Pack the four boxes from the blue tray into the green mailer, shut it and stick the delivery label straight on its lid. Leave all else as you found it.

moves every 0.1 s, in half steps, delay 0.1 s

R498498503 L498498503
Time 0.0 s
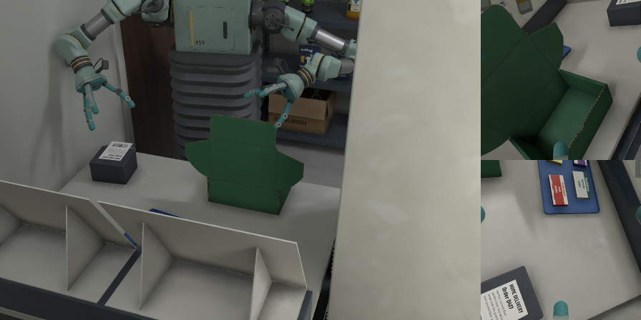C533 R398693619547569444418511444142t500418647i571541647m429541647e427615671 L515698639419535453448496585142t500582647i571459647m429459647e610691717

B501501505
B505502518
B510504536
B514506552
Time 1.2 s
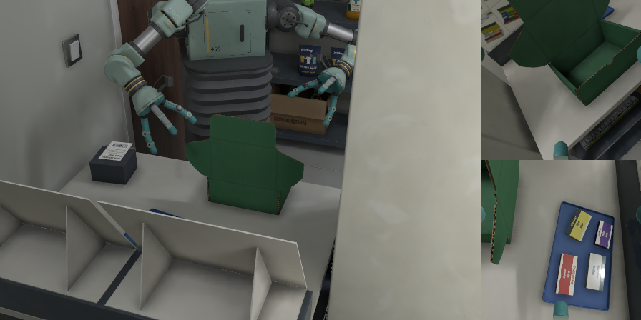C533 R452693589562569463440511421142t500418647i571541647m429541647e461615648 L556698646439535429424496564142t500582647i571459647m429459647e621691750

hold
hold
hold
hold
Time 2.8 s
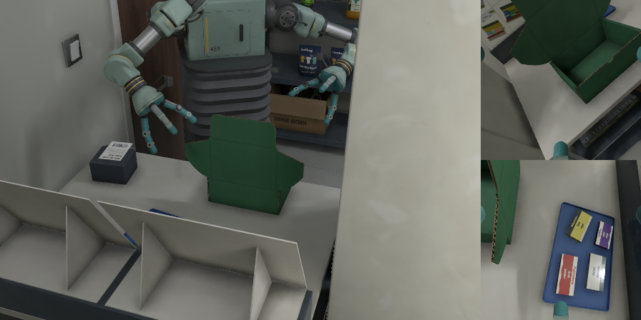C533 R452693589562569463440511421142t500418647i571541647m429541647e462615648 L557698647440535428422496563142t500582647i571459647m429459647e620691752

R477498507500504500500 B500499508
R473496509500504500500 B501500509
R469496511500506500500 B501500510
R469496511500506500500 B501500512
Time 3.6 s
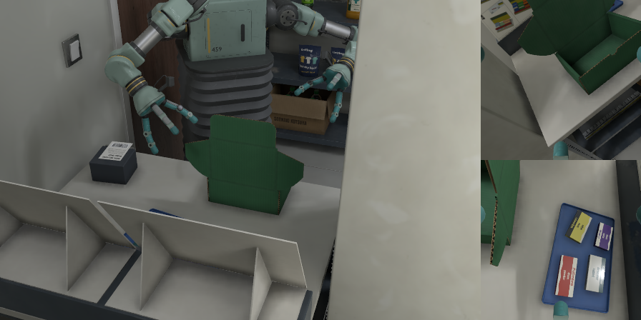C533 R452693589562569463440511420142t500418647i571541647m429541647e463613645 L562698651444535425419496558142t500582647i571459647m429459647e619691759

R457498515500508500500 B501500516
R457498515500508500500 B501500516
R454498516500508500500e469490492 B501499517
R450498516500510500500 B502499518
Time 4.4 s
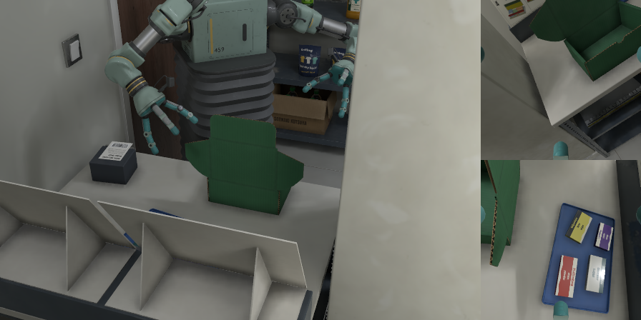C533 R453693589562569463441511420142t500418647i571541647m429541647e464610640 L570698658452535420413496550142t500582647i571459647m429459647e617691772

R441498519500510500500 B502500521
R440498516500512500500 B502500522
R439500518500512500500 B502499523
R438498520500512500500 B502499523
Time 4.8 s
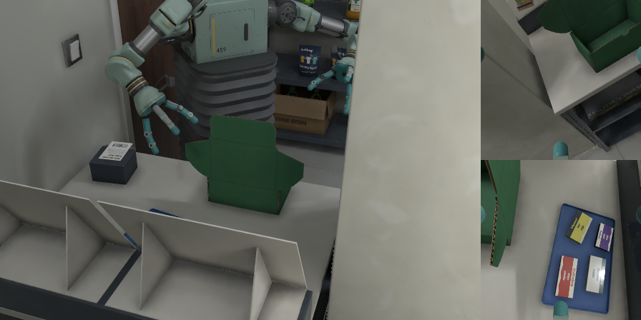C533 R453693589562569463441511420142t500418647i571541647m429541647e464609637 L575698664457535417410496544142t500582647i571459647m429459647e615691779

R435498520500512500500e453488492 B501499524
R432498521500512500500 B501499524
R432496521500512500500 B502499525
R432498521500512500500 B502499525
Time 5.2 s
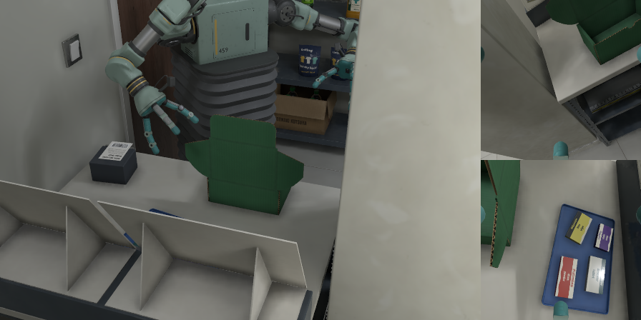C533 R453693589562569463441511420142t500418647i571541647m429541647e464606634 L580698670463535414408496538142t500582647i571459647m429459647e611691788

R433498519500512500500 B502499525
R432500521500512500500 B502499526
R429500522500514500500 B502499526
R428498521500514500500 B502499526
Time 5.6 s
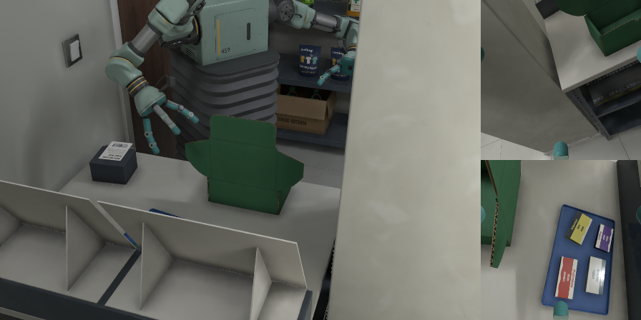C533 R454693589562569463441511420142t500418647i571541647m429541647e464605630 L585698676469535411405496531142t500582647i571459647m429459647e608691796

R429498522500514500500 B502499526
R427498522500514500500 B502499527
R428498523500514500500e442490494 L499498502 B502499527
R427498522500514500500 B502499527
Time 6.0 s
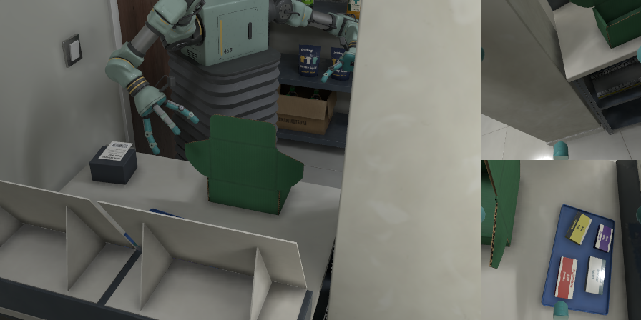C533 R453693589562569463441511420142t500418647i571541647m429541647e464603626 L589698683476535409403496524142t500582647i571459647m429459647e603691805

R428498521500514500500 B502499527
R428498521500514500500 B502499527
R428498523500512500500 B502499527
R429498522500512500500 B502499527
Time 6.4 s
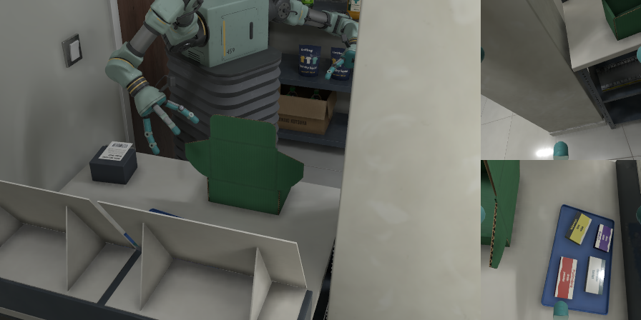C533 R454693589562569463441510420142t500418647i571541647m429541647e463602623 L593698691483535408401496517142t500582647i571459647m429459647e598691813

R428498521500514500500 B502499527
R428498521500514500500 B502499526
R429498522500514500500e443494497 B502499526
R429498522500512500500e440492497 B502499526
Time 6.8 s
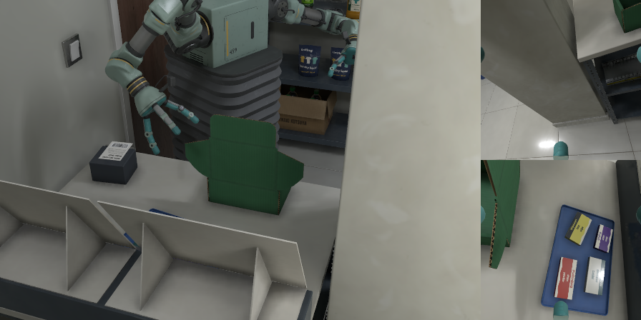C533 R454693589562569463441510420142t500418647i571541647m429541647e462601620 L597698699490535407400496509142t500582647i571459647m429459647e592691821

R429498522500514500500e442494499 B502499526
R429498522502512501500e446496496 B502499526
R432500521500514500500e447498497 B502499526
R433498519500512500500 B502499525
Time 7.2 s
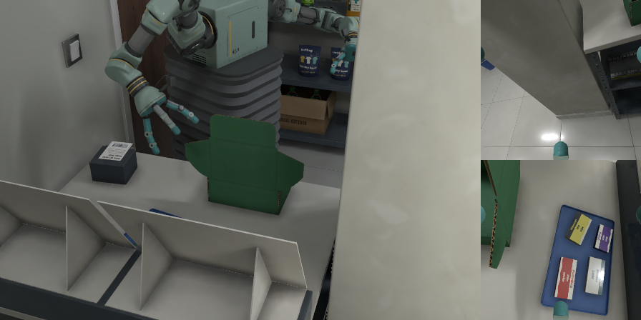C533 R454693589562569463441511420142t500418647i571541647m429541647e461599617 L599698707497535406400496502142t500582647i571459647m429459647e585691828

R435498520500512500500 B502499524
R435498520500512500500 B502500524
R435498520500512500500 B502500524
R438498520500512500500 B502499523
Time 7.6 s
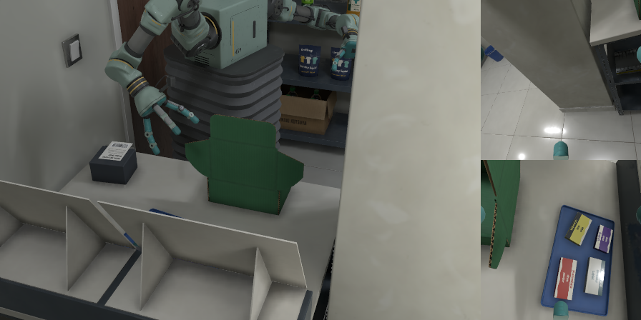C533 R454693588563569463441510420142t500418647i571541647m429541647e461599614 L601698714504535406400496495142t500582647i571459647m429459647e579692834

R438498520500512500500 B502499523
R440498516500512500500 B502499522
R442500517500512500500 B502499521
R444498517500510500500e454500502 B501499521
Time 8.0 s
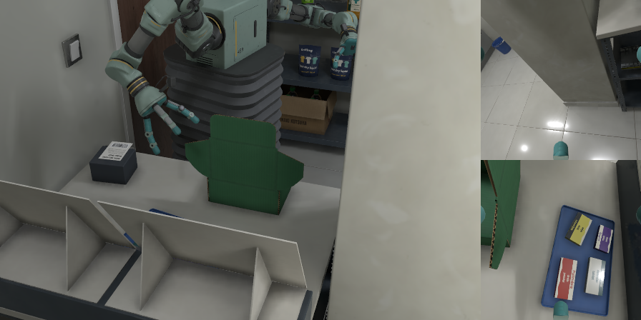C533 R454693589563569463441510420142t500418647i571541647m429541647e462599612 L603698721510535407401496488142t500582647i571459647m429459647e573692840

R444498517500510500500e456498503 B501499521
R446498518500510500500e458500502 B501499520
R447498516500510500500e462502500 B502499518
R451498514500510500500e465502499 B502500518
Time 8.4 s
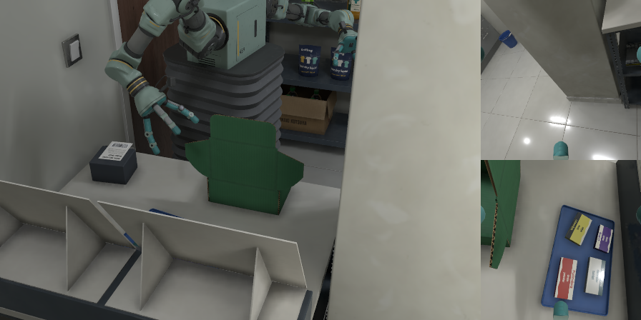C533 R454693589563569463441510420142t500418647i571541647m429541647e461599610 L603698728515535408402496482142t500582647i571459647m429459647e566692844

R454498513502508501500e467502500 B501500517
R456498513502508501500 B501500517
R455498514500508500500 B501499515
R456498513500508500500 B501499515
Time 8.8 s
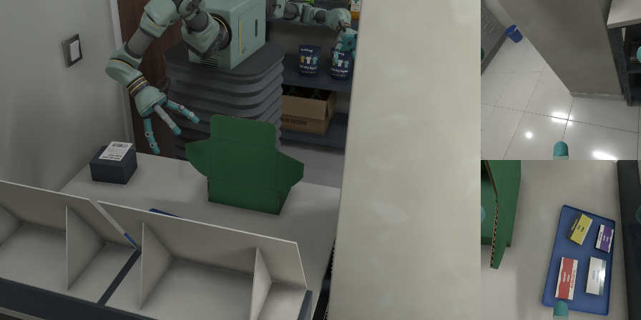C533 R454693589562569463441511420142t500418647i571541647m429541647e462599609 L604698733520535408403496478142t500582647i571459647m429459647e561692848

R460498510500508500500 B501499514
R463498510500506500500 B501500513
R467500510500506500500 B501500512
R469498511500506500500 B501500511
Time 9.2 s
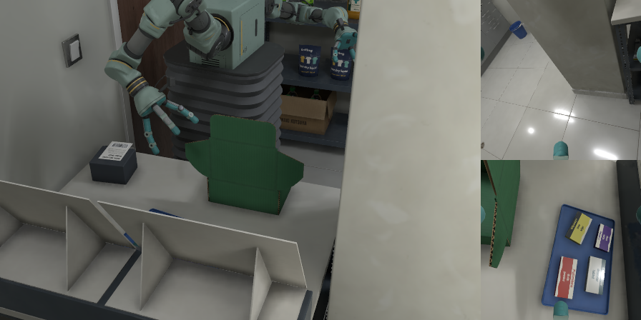C533 R453693589562569463441511420142t500418647i571541647m429541647e462600607 L604698737523535409404496474142t500582647i571459647m429459647e557692850

R472498511500506500500 B501499511
R473498509 B501499509
R474498507500504500500 B501500508
R475498506500504500500 B501500507
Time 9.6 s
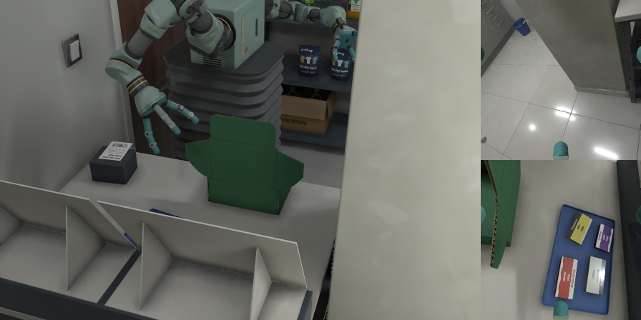C533 R453693589562569463441511420142t500418647i571541647m429541647e463601606 L604698741526535410404496471142t500582647i571459647m429459647e553692852

R480498506 B500500507
R484498506500504500500 B500500506
R485498505 B500500505
R488498504
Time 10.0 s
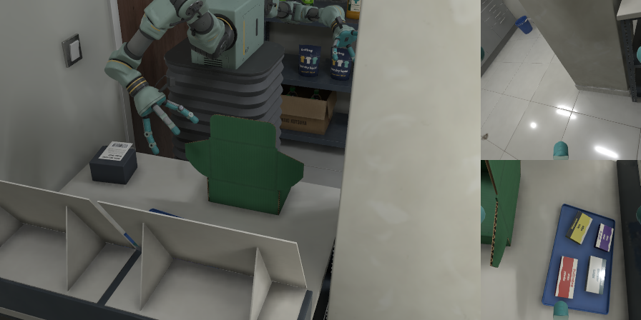C533 R453693589562569463441511420142t500418647i571541647m429541647e463601606 L604698743527535410405496469142t500582647i571459647m429459647e551692853

B500500502
R494498501
R496498502
hold
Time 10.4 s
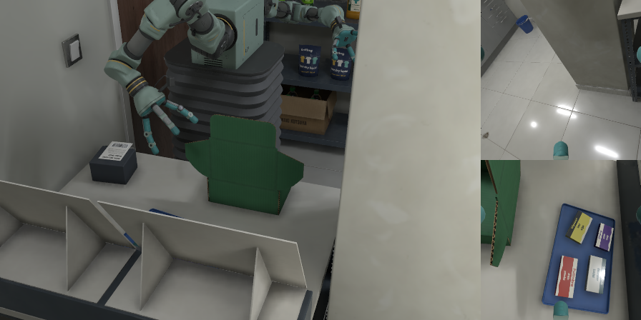C533 R453693589562569463441511420142t500418647i571541647m429541647e463601606 L604698743528535411405496469142t500582647i571459647m429459647e550692854

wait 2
R496522491502492508500t500507500i494497500m506497500e523530475
R495548478505484515500t500512500i490494500m510494500e537554457
R491576466508476524500t500511500i490494500m510494500e546572446
R491588459511472528500t500509499i491495499m509495499
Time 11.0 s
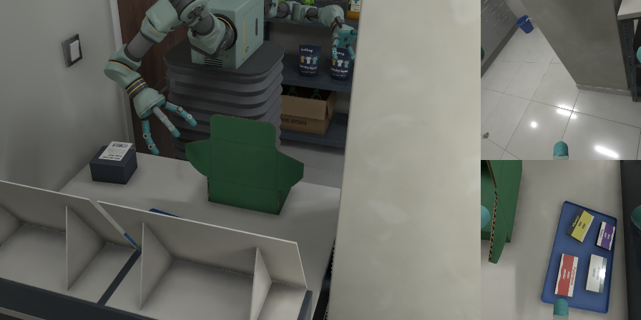C533 R452696588561572466443510418134t500425647i565538647m435538647e465604603 L604698744528535411405496469142t500582647i571459647m429459647e550692854

R489588458510468533500t500506500i491495500m509495500
R490582460507468533500t500505500i490495500m510495500
R492572464505468534500t500505500i490494500m510494500
R493566470502468534500t500507500i490494500m510494500
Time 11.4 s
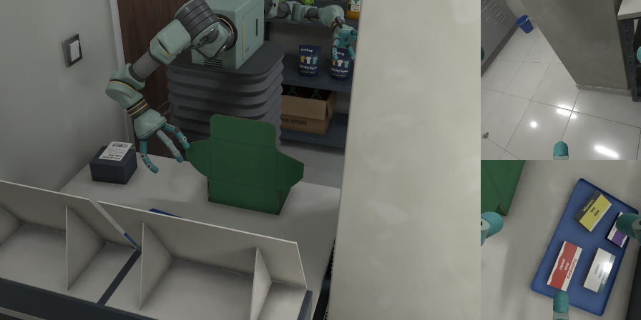C533 R451711581553582480456506410110t500435647i553531647m447531647e472616595 L604698743528535411405496469142t500582647i571459647m429459647e550692854

R495560471502468534500t500508500i490494500m510494500
R497558472502466534500t500508500i490494500m510494500
R498556470502466534500t500508500i496498500m504497500
R499556468502468534500t500508500i496497500m504497500e555540492
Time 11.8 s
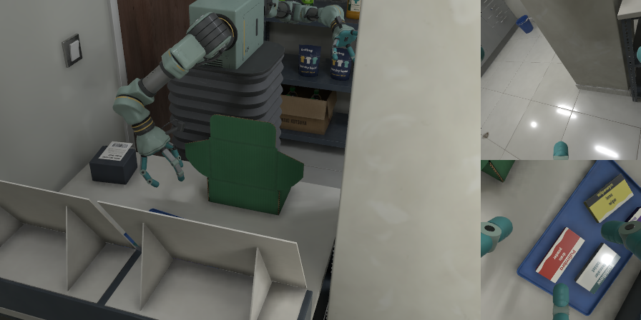C533 R450722577539591490473502404086t500444647i542524647m458524647e480624592 L604698743528535411405496469142t500582647i571459647m429459647e550692854

R499556468501470536500t500509500
R497558467503470537500t500500499i498499500m502499500
R496558469501470539500t500506499i489494498m511494498
R499556468501470536500t500503500i499500500m501500500
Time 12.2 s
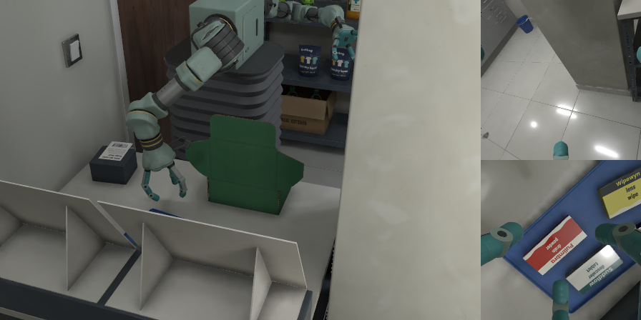C533 R449731572522598497490499400074t500453647i538522647m462522647e488631591 L604698743528535411405496469142t500582647i571459647m429459647e550692854

R498548473501474532500t500508500i493496499m507496499
R500536478500480526500t500502501i504503501m496503501
R499522487
R498510496499494509500t500499500
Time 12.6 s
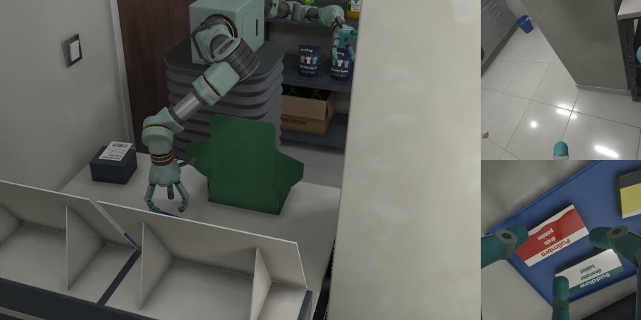C533 R449740567504600500506500400062t500458646i533519646m467519646e497640590 L604698743528535411405496469142t500582647i571459647m429459647e550691854

hold
Ri501500500
hold
hold
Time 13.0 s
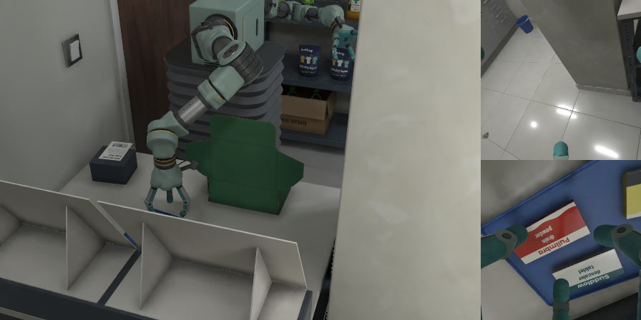C533 R448742566500600500508500400069t500457646i537521647m463521647e499642591 L604698743528535411405496469142t500582647i571459647m429459647e550691854

hold
hold
R497494501
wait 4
R499528502
